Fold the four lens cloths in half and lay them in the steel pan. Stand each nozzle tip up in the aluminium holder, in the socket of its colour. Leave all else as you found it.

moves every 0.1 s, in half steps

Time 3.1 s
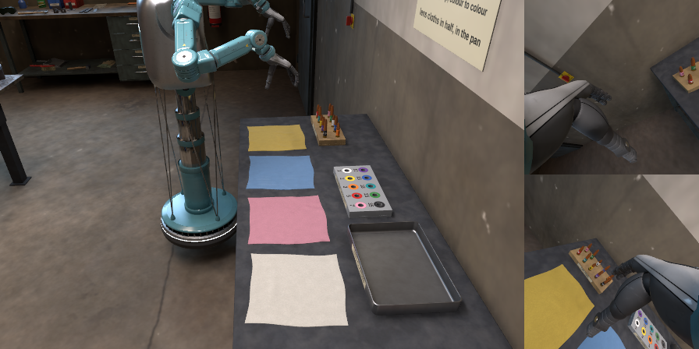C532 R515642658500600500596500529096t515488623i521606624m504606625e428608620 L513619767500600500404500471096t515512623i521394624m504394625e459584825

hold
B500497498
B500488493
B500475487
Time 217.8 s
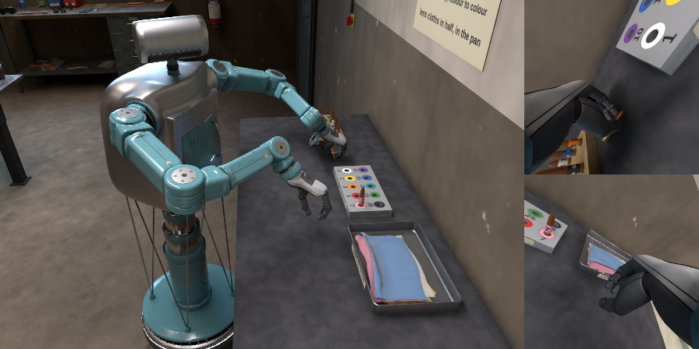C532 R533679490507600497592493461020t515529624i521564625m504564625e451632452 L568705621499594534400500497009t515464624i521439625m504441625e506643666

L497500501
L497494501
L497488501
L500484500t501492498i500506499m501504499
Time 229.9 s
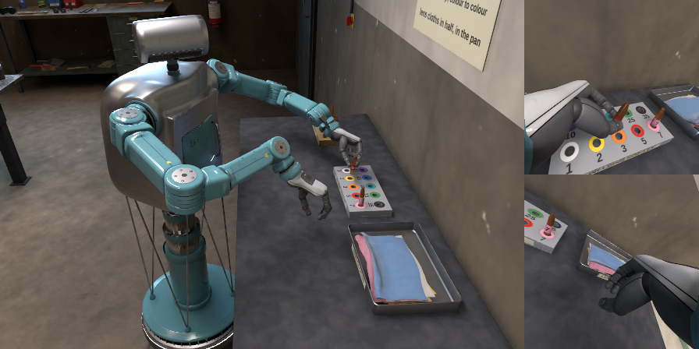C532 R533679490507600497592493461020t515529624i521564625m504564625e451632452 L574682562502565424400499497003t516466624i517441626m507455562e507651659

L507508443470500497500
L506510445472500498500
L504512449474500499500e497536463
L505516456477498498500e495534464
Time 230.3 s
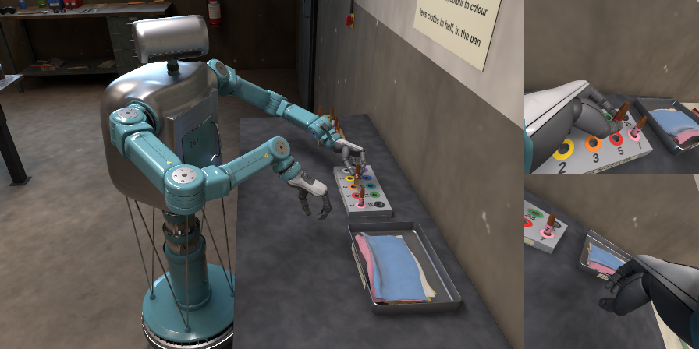C532 R533679490507600497592493461020t515529624i521564625m504564625e451632452 L576684550502549413400500498003t516466624i517441626m507455562e507660651

L504520464481498498500e491534467
L502522477489500499500e492526474
L501522485496500500500e495518482
hold
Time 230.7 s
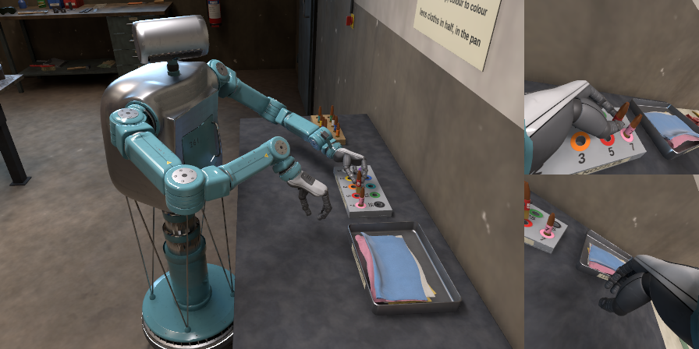C532 R533679490507600497592493461020t515529624i521564625m504564625e451632452 L576688545503542409400500497003t516466624i517441626m507455562e505665646

L499506497t503484495
L500500500
hold
hold
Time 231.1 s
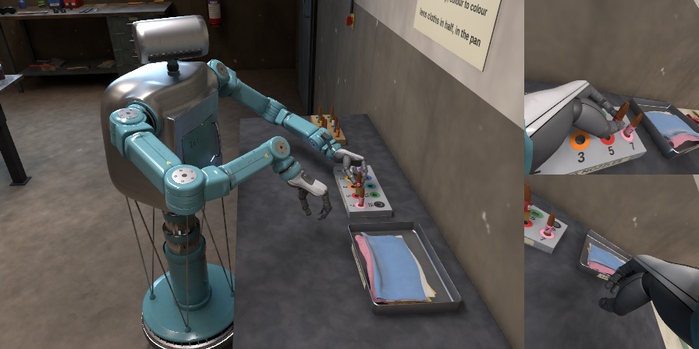C532 R533679490507600497592493461020t515529624i521564625m504564625e451632452 L576688545503542409400500497003t516466624i517441626m507455562e505666645

L499504502504500502500
L499508502505500503500
L500510500505500504500
L500512500
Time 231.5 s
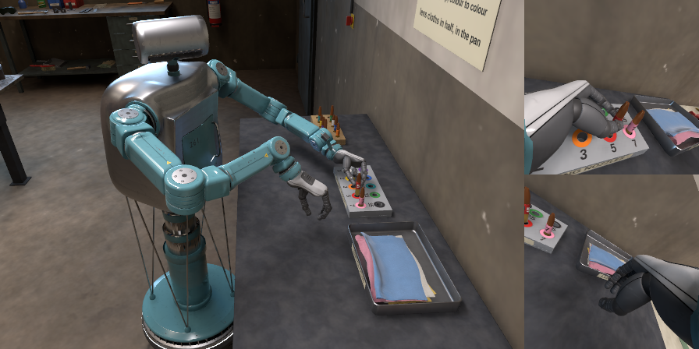C532 R533679490507600497592493461020t515529624i521564625m504564625e451632452 L576690546502545411400498497003t516466624i517441626m507455562e506665645

L500512500500500500500
L500512500
L500512500
L500514500
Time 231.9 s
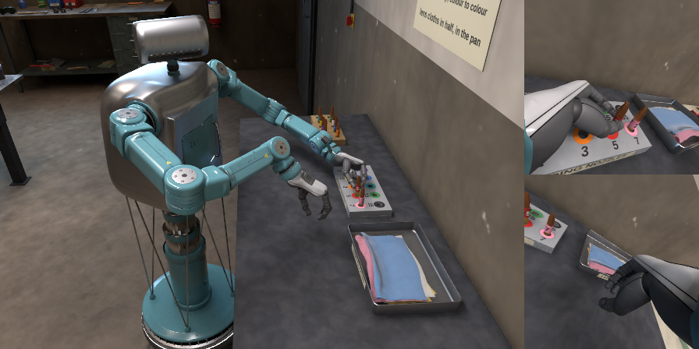C532 R533679490507600497592493461020t515529624i521564625m504564625e451632452 L576693546502545411400498497003t516466624i517441626m507455562e505666644

L500516500
L500514500
hold
hold
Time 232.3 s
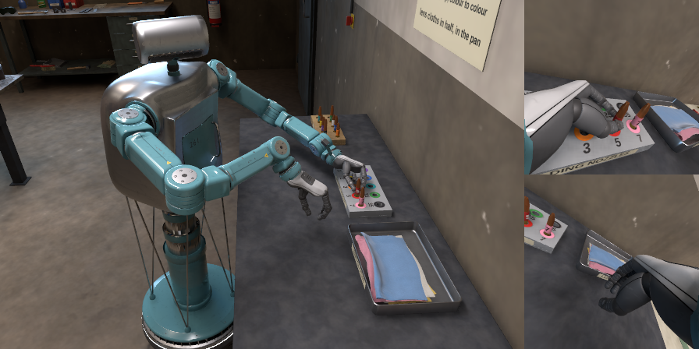C532 R533679490507600497592493461020t515529624i521564625m504564625e451632452 L576695546502545411400498497003t516466624i517441626m507455562e505667644

hold
L500502500t501492498i500508498
Lt499500500i500501500
Lt500501500i500499500
Lt500501500i500499500
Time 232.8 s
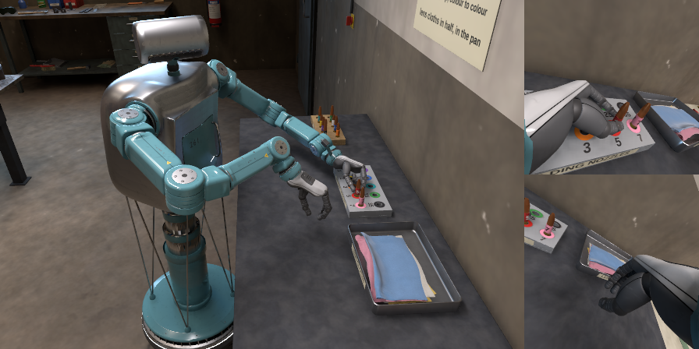C532 R533679490507600497592493461020t515529624i521564625m504564625e451632452 L576695546502545411400498497006t516468625i516440626m507455562e505667644

Lt500502500i500498500
Lt501502500i500497500
Lt500507499i500493499m500501504
Li499494499m500500505
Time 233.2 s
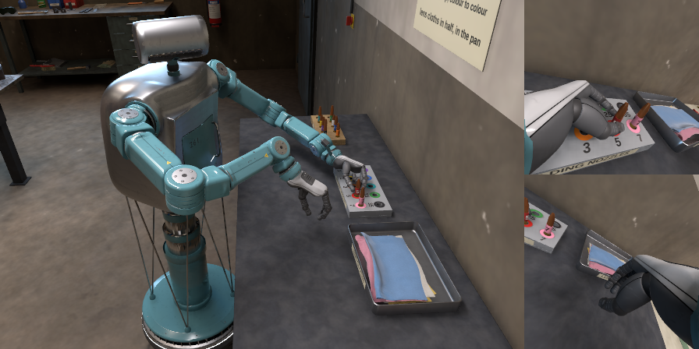C532 R533679490507600497592493461020t515529624i521564625m504564625e451632452 L576695546502545411400498497010t516470624i516436626m507455563e505667644

Lt499504500m500501508
Lm500501507
Lm500502505
Lm500501503
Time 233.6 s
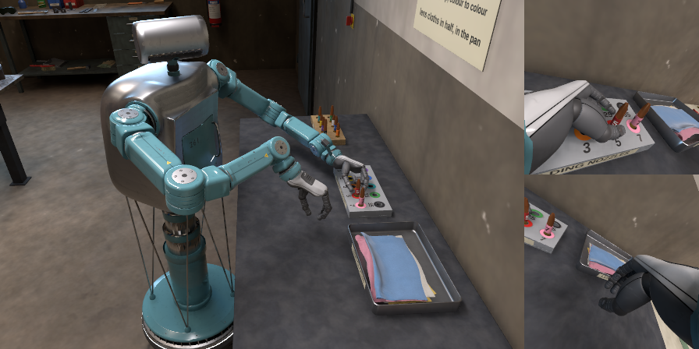C532 R533679490507600497592493461020t515529624i521564625m504564625e451632452 L576695546502545411400498497015t515475624i515432625m507457572e505667644

Lm500500502
hold
hold
hold
L500502500
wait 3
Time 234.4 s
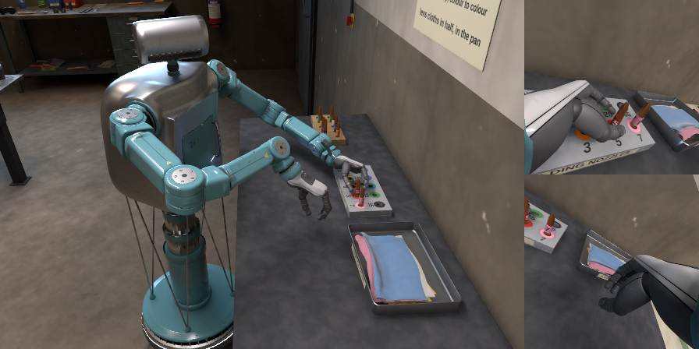C532 R533679490507600497592493461020t515529624i521564625m504564625e451632452 L576695546502545411400498497015t515475625i515432625m507457574e505667644

L498492514
L497484530
L499478539
L499476539503500499500
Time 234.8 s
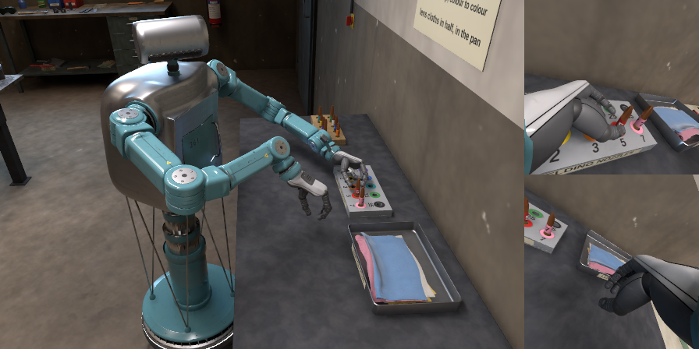C532 R533679490507600497592493461020t515529624i521564625m504564625e451632452 L576693551502545411400498497015t515475625i515432625m507457574e504665649

L497470543510500498500
L499464550516500499500
L500460557521502499500
L498464565524502500500
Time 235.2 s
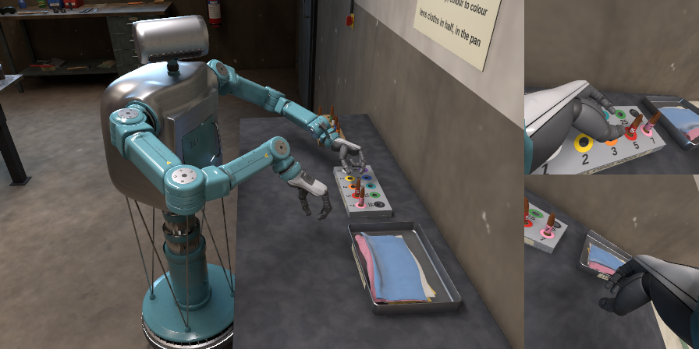C532 R533679490507600497592493461020t515529624i521564625m504564625e451632452 L575686562503554416400500497015t515475625i515432625m507457574e505656658

L497470576529500500500
L499474588531500499500e492430556
L499476592534500498500
L498476594534500498500
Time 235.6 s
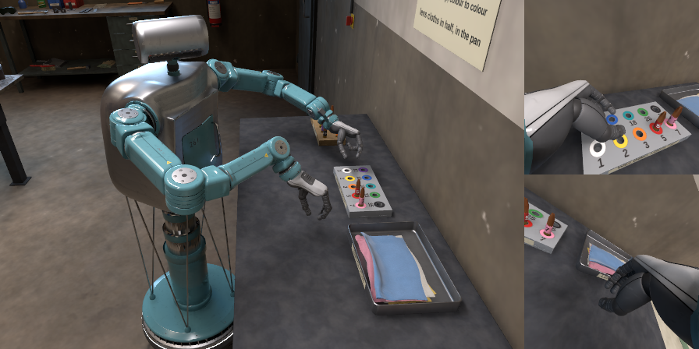C532 R533678490507600497592493461020t515529624i521564625m504564625e451632452 L575680580504571430400502497015t515475625i515432625m507457574e503642670

L499478592534500498500
L499478592534500498500
L499478592534500498500
L499478592533500500500
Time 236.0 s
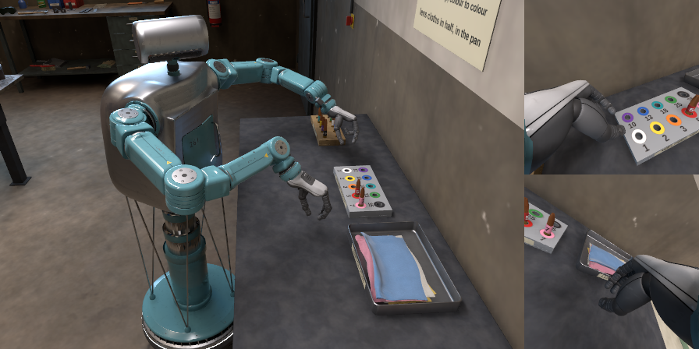C532 R533679490507600497592493461020t515529624i521564625m504564625e451632452 L575676601506586450400505497015t515475625i515432625m507457574e498632678

L500484595529498500500
L501490598525498498500
L501494602522498499500
L499494601522498499500
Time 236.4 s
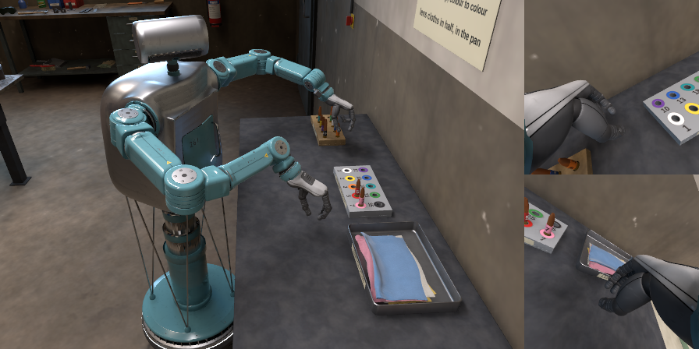C532 R533679490507600497592493461020t515529624i521564625m504564625e451632452 L575674623507594468400506497015t515475625i515432625m507457574e491624684

L500494599522498499500
L500494599522498499500
L500494599522500499500
L499494601522500499500
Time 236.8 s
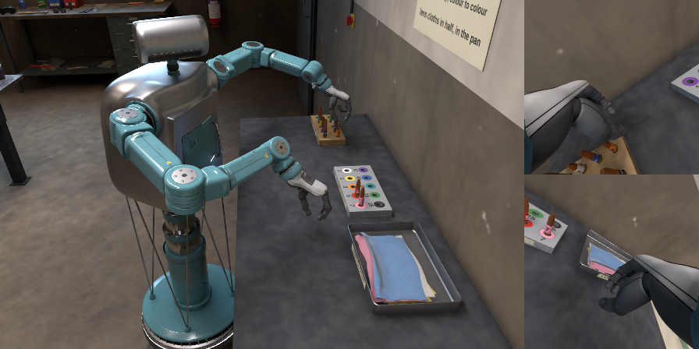C532 R533679490507600497592493461020t515529624i521564625m504564625e451632452 L576673645508598484400507497015t515475625i515432625m507457574e485618688

L501494602522498499500
L502494600522498499500
L499498597516498499500
L498498594509498500500
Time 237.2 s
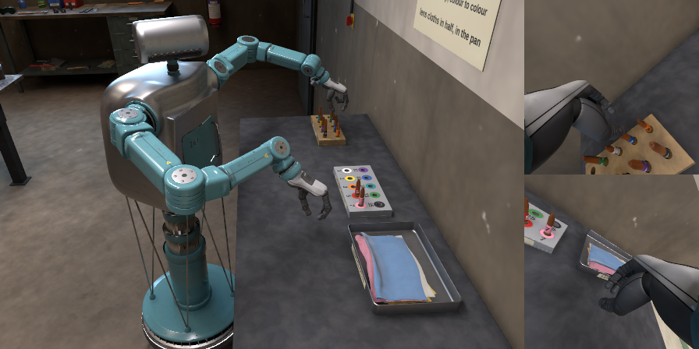C532 R533679490507600497592493461020t515529624i521564625m504564625e451632452 L576672667509600498400509497015t515475625i515432625m507457574e480613690

L497500591e484492506
L497502587502500501500e487498505
L498504581
L496508573
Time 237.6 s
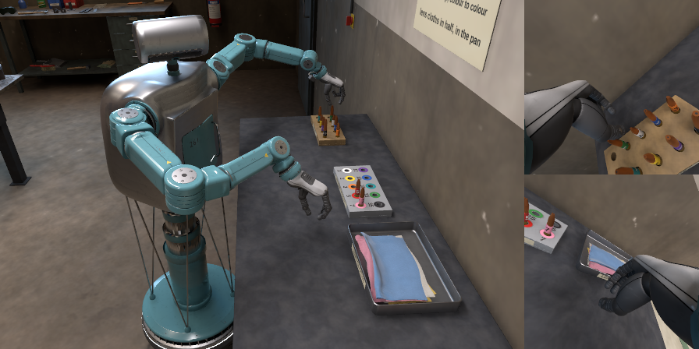C532 R533679490507600497592493461020t515529624i521564625m504564625e451632452 L575672686508600500400508497015t515475625i515432625m507457574e477612691

L497516563
L499522550
L499528530
L499534513
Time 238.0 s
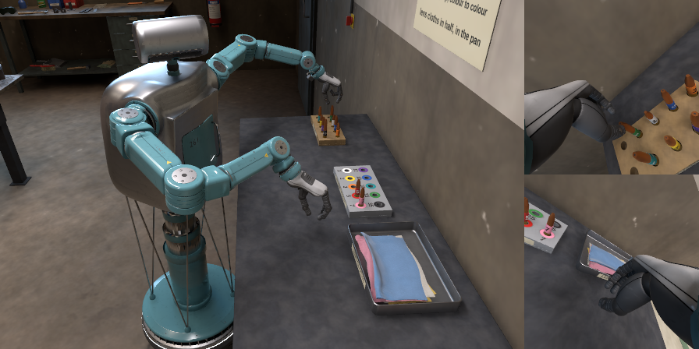C532 R533679490507600497592493461020t515529624i521564625m504564625e451632452 L575677696508600500400508497015t515475625i515432625m507457574e478613691

L499536502
L500534500
L500530500
L500528500
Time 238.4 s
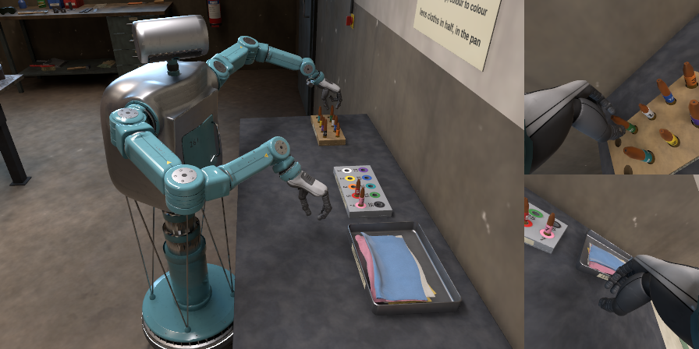C532 R533679490507600497592493461020t515529624i521564625m504564625e451632452 L575684697508600500400508497015t515475625i515432625m507457574e479615691

L500518500
hold
hold
hold
Lt500495500i500504500
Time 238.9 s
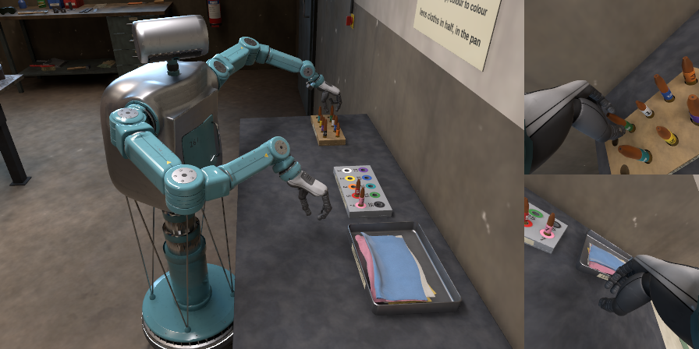C532 R533679490507600497592493461020t515529624i521564625m504564625e451632452 L575686697508600500400508497015t515474625i515432625m507457574e480616691

hold
Lt500495500i500504500
Lt500495500i500504500
Lt500495500i500504500
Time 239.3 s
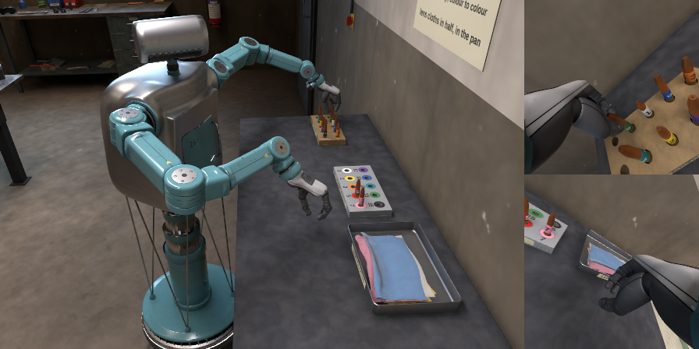C532 R533679490507600497592493461020t515529624i521564625m504564625e451632452 L575686697508600500400508497006t516468625i515437625m507457574e480615691

Li500504500
Lt499495500i500505500
Lt500499500i500501500
Lt500494498i501505498
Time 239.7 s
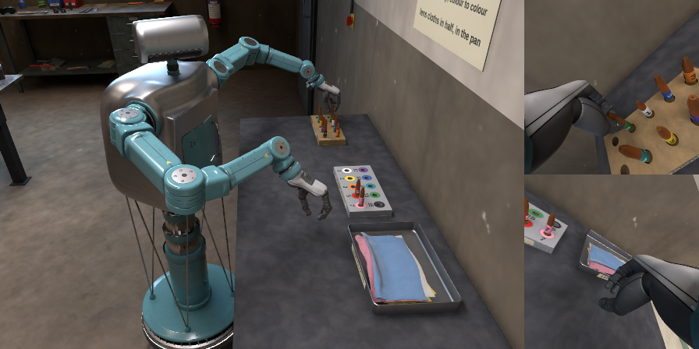C532 R533679490507600497592493461020t515529624i521564625m504564625e451632452 L575686697508600500400508497003t515466625i515439626m507457574e480615691

Lt501488496i502511496m500500497
Lt502484494i503515494
Li502514495m500500497
Li502515495m500500497
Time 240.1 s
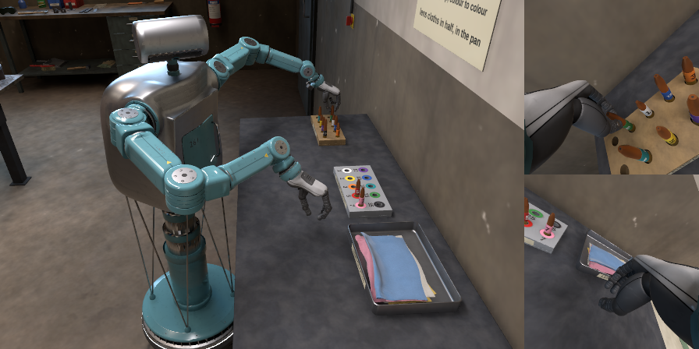C532 R533679490507600497592493461020t515529624i521564625m504564625e451632452 L575686697508600500400508497001t515464624i516440625m507457571e480616691

Lm500500497
Lm500500497
hold
Lm500500497
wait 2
Lm500500497
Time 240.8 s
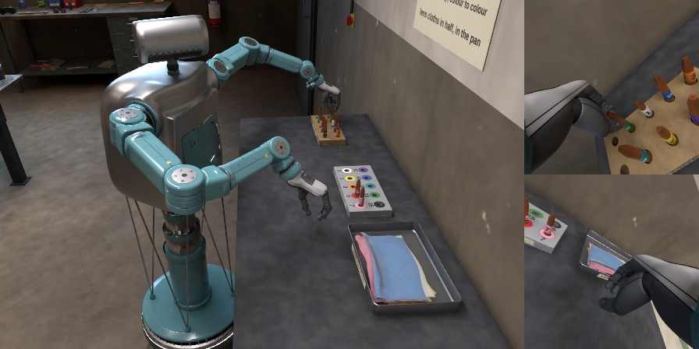C532 R533679490507600497592493461020t515529624i521564625m504564625e451632452 L575686697508600500400508497001t515464624i516440625m507456566e480616691

hold
hold
L500486500m500499499
L500472500
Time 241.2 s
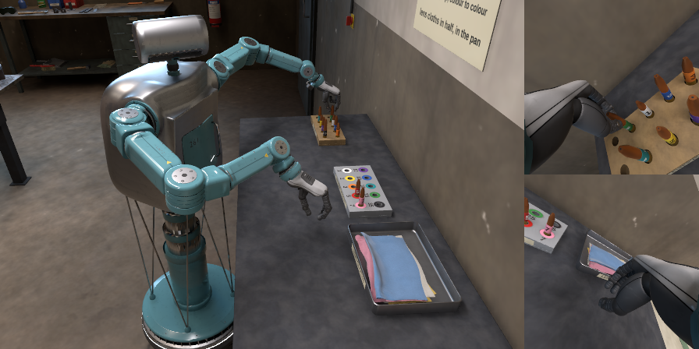C532 R533679490507600497592493461020t515529624i521564625m504564625e451632452 L575685697508600500400508497001t516464624i516440625m507456563e480615691

L501466498
L501466498
L500466500
L500468500
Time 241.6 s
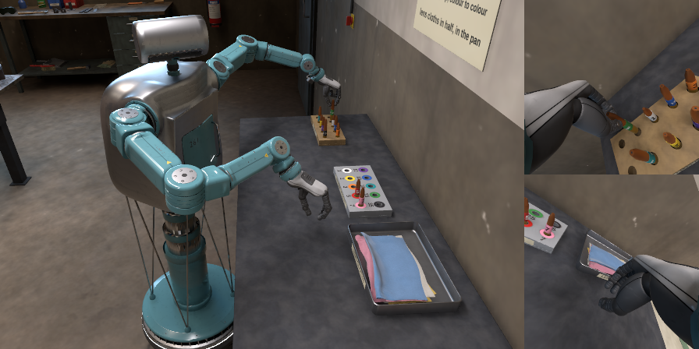C532 R533679490507600497592493461020t515529624i521564625m504564625e451632452 L575678697508600500400508497001t516464624i516440625m507455563e478613691

L500480500
hold
hold
hold
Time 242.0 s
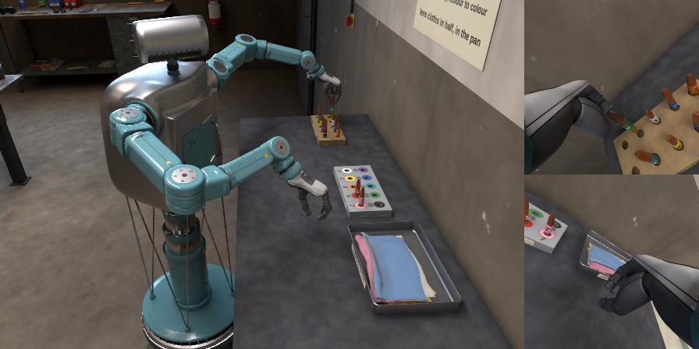C532 R533679490507600497592493461020t515529624i521564625m504564625e451632452 L575676697508600500400508497001t516464624i516440625m507455563e477613691

L500476500
L500454500
L498442499
L498444495
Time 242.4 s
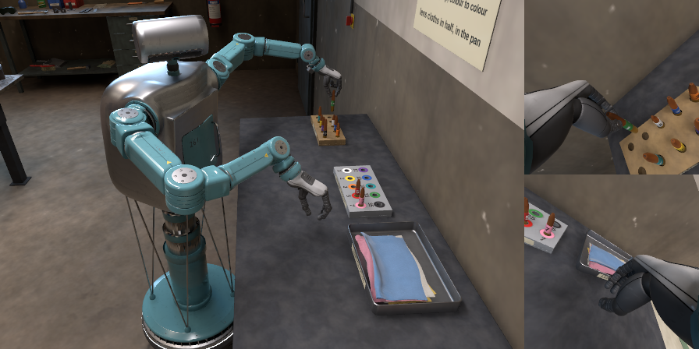C532 R533679490507600497592493461020t515529624i521564625m504564625e451632452 L575666697508600500400508497001t516464624i516440625m507455563e476611692

L502454472
L503464446
L507476424
L511488410
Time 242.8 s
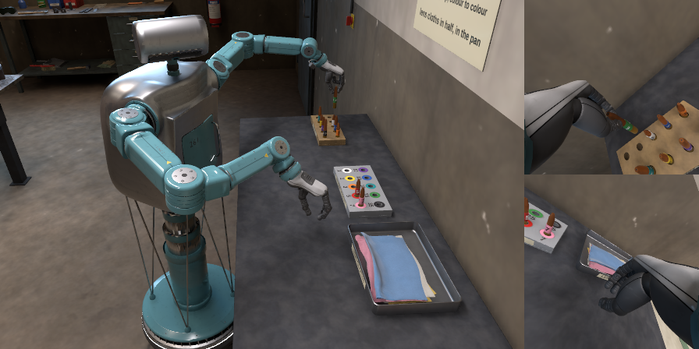C532 R533679490507600497592493461020t515529624i521564625m504564625e451632452 L576660684508600500400508497001t516464624i516440625m507455563e476610692

L513496402500502500500
L512500399
L512500399500502500500
L514500399
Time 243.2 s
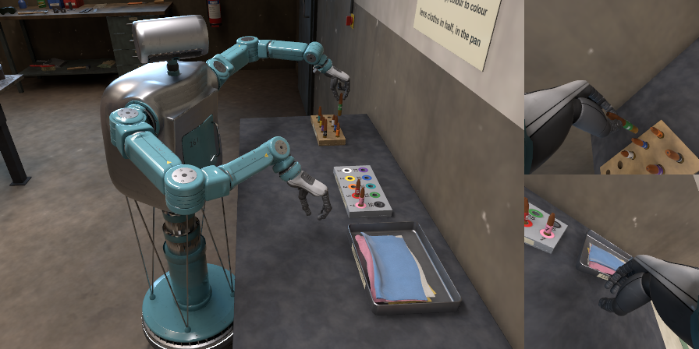C532 R533679490507600497592493461020t515529624i521564625m504564625e451632452 L578660663508600501400508498001t516464624i516440625m507455563e481614690

L514498399498502499500
L514500399
L512500399500502500500
L513500398500504500500
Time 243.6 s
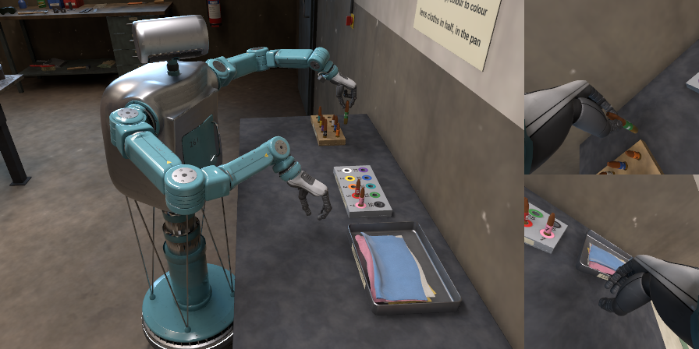C532 R533679490507600497592493461020t515529624i521564625m504564625e451632452 L581660641509600500400509499001t516464624i516440625m507455563e492623684

L514498399e560538453
L514500399e560530447
L513506402500502500500
L512514404
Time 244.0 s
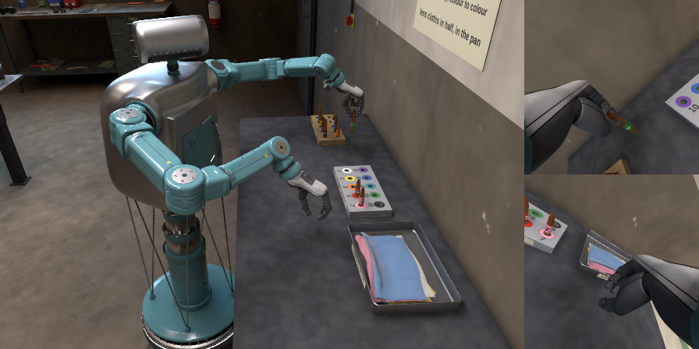C532 R533679490507600497592493461020t515529624i521564625m504564625e451632452 L584660619508600500400508501001t516464624i516440625m507455563e504630673

L511518406500504500500
L511520406
L513520407501502498500
L511522406501504498500
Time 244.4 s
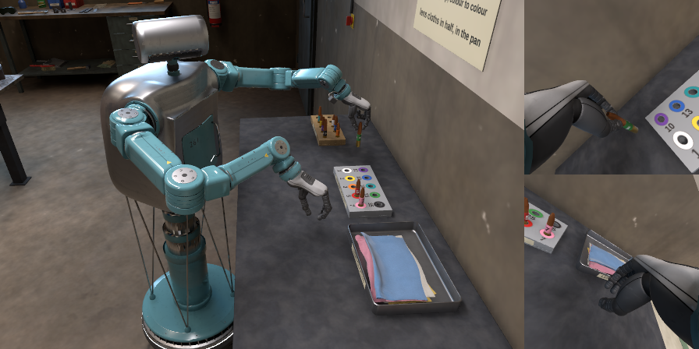C532 R533679490507600497592493461020t515529624i521564625m504564625e451632452 L586665599509600500400509503001t516464624i516440625m507455563e514636659

L511522406
L511520406498502499500e530512428
L511520406498502499500e526508426
L511520406498504499500e523508422
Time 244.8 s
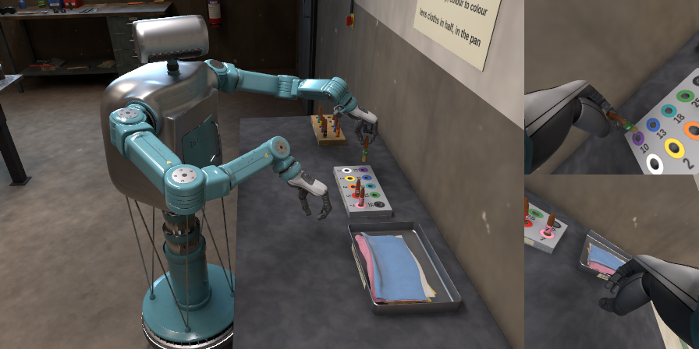C532 R533679490507600497592493461020t515529624i521564625m504564625e451632452 L588669579509600499400509505001t516464624i516440625m507455563e520639643

L511520406
L513520407501502498500
L511520406501504498500
L509520409
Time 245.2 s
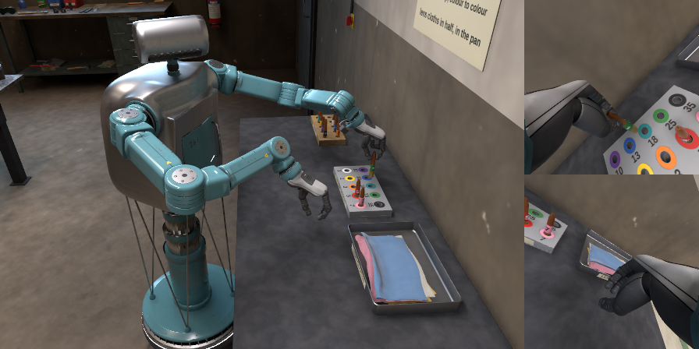C532 R533679490507600497592493461020t515529624i521564625m504564625e451632452 L591674558509600499401509507001t516464624i516440625m507455563e523641624

L507520424
L505524438
L502526453
L501526465
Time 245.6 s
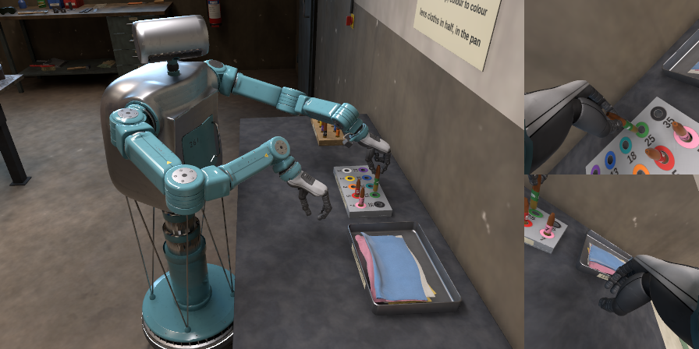C532 R533679490507600497592493461020t515529624i521564625m504564625e451632452 L592679546509600499401509507001t516464624i516440625m507455563e522641610

L500518482
hold
L500500500
hold
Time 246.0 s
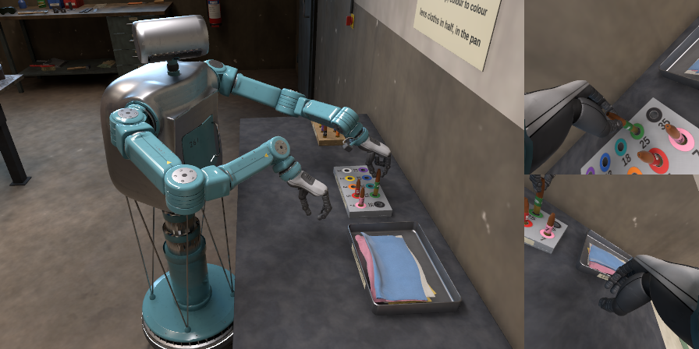C532 R533679490507600497592493461020t515529624i521564625m504564625e451632452 L592681545509600499401509507001t516464624i516440625m507455563e522642608

L500500500
L500504500
L500508500
L498510499
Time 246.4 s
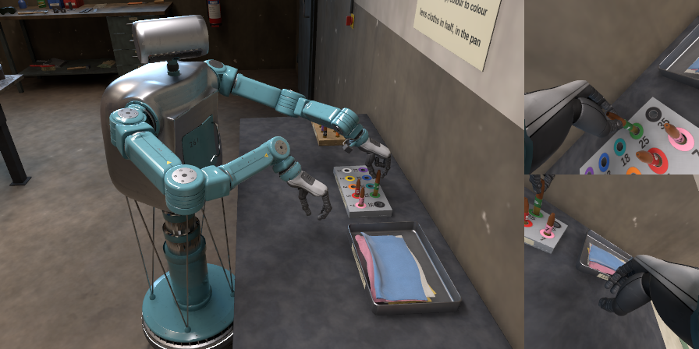C532 R533679490507600497592493461020t515529624i521564625m504564625e451632452 L591682544509600499401509507001t516464624i516440625m507455563e521642608

L498512499
L500514500
L500514500
L500512500
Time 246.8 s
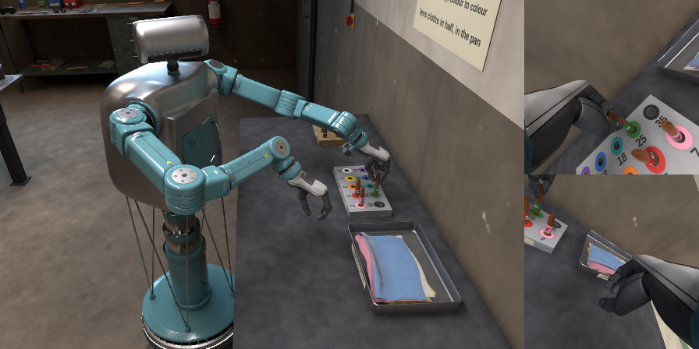C532 R533679490507600497592493461020t515529624i521564625m504564625e451632452 L591685544509600499401509508001t516464624i516440625m507455563e521644608

L500512500
L500508500
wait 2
Lt501493498i501507498
Lt500501500i500501500
Li500499500
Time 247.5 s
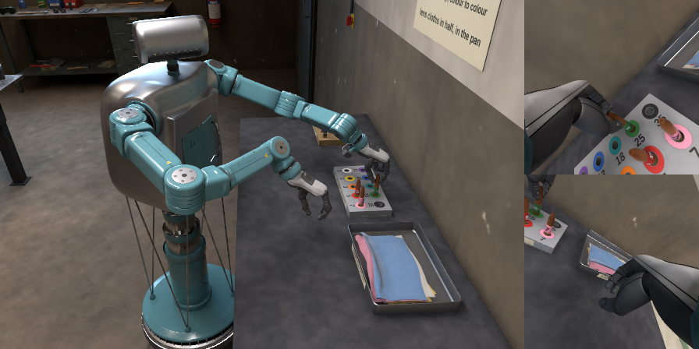C532 R533679490507600497592493461020t515529624i521564625m504564625e451632452 L591686544509600499401509508003t515465624i516440625m507455563e521644607

Lt500501500i500498500
Lt500501500i500498500
Lt500502500i500497500
Lt500509500i500493500m500501504
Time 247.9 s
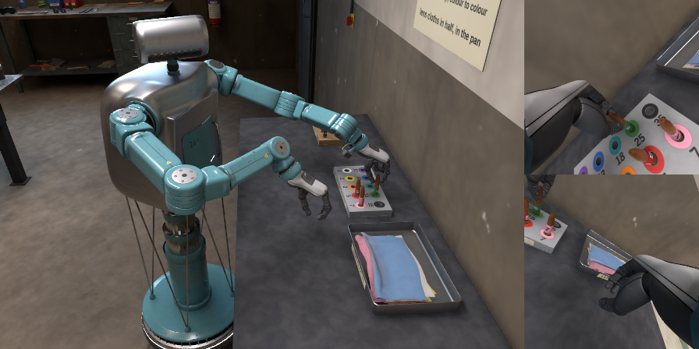C532 R533679490507600497592493461020t515529624i521564625m504564625e451632452 L591686544509600499401509508006t515467624i516437625m507455563e521644607

Lt500508500i500495500
Lm499502507
L500500500m499501507
Lm499500506
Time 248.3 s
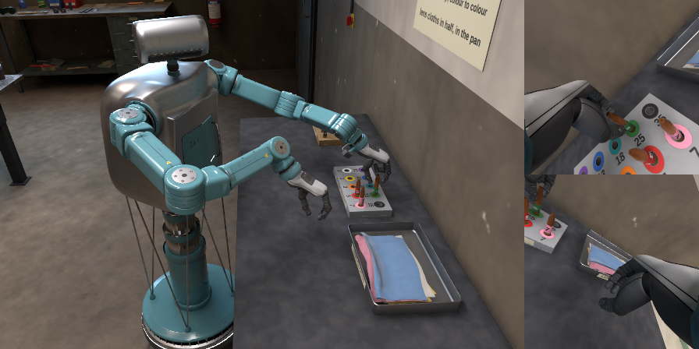C532 R533679490507600497592493461020t515529624i521564625m504564625e451632452 L591686544509600499401509507015t515474624i516432625m506458570e521644607

Lm500499504
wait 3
Lm500500501
hold
hold
L500484500
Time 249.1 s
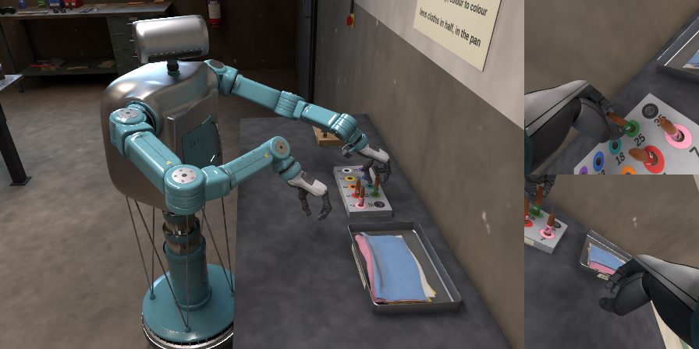C532 R533679490507600497592493461020t515529624i521564625m504564625e451632452 L591686544509600499401509507015t515475624i516432625m506457574e521644607

L500466500e508480506
L500458500
L500460504
L496466522
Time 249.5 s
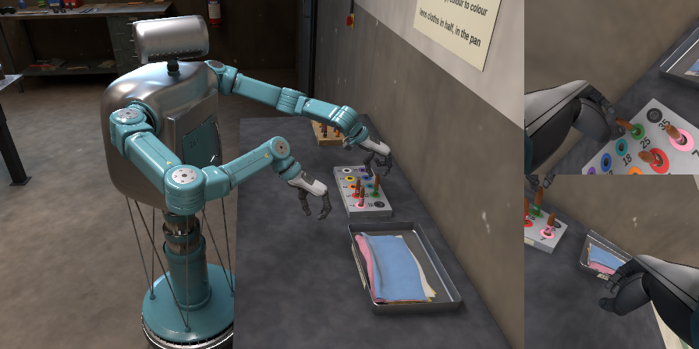C532 R533679490507600497592493461020t515529624i521564625m504564625e451632452 L591679545509600499401509508015t515475624i516432625m506457574e522641609

L494472546
L486484568
L478492585500498500500
L474496594
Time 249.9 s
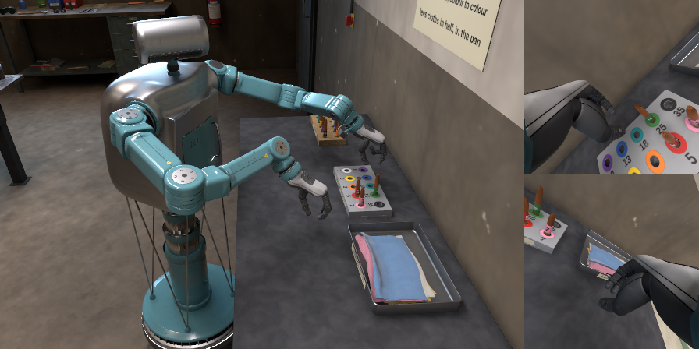C532 R533679490507600497592493461020t515529624i521564625m504564625e451632452 L588675558510600499401510507015t515475624i516432625m506457574e523642623

L471498599499496502500
L469500603501496503500e479498601
L469500603501496503500
L469502603
